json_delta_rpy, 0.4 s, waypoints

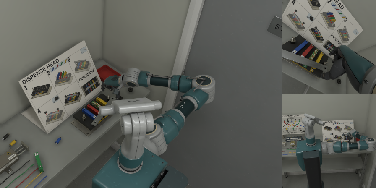R 443 -435 130, 6 -4 -100, 100 -2 6, 52, tips 15 1 125, 15 93 126, 6 43 75, -10 40 66, -21 39 59. Base. Camera -190 478 1331, 31 -61 -73, -82 -56 12

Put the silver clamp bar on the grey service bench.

{"arm": {"position": {"x": -13.6, "y": 68.7, "z": -21.0}, "rotation": {"roll": -6.7, "pitch": 1.1, "yaw": 8.7}, "grip": 0.29, "thumb": {"thumb_x": 0.0, "thumb_y": 17.1, "thumb_z": 0.0}, "index": {"index_x": 0.0, "index_y": -16.9, "index_z": -0.1}, "middle": {"middle_x": -0.6, "middle_y": -0.2, "middle_z": 0.3}, "ring": {"ring_x": -0.1, "ring_y": -0.1, "ring_z": 0.2}, "little": {"little_x": 0.3, "little_y": 0.0, "little_z": 0.0}}, "base": {"forward": 0.1, "left": -0.1, "turn_left": 0.0}}
